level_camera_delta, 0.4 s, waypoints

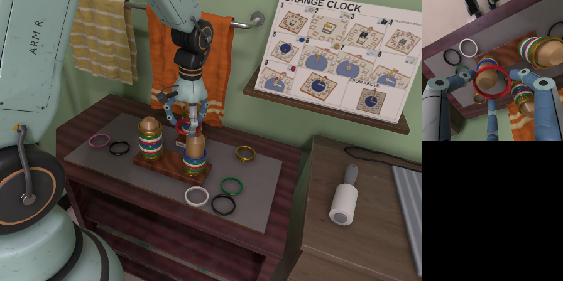R -29 435 626, -1 100 1, -27 -1 96, 68, tips 0 -42 147, 36 21 146, -36 20 146. Base. Camera 1411, 5 62 79, 100 -8 0

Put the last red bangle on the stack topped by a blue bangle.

R523508501499499499485t500509498i488493497m512494497
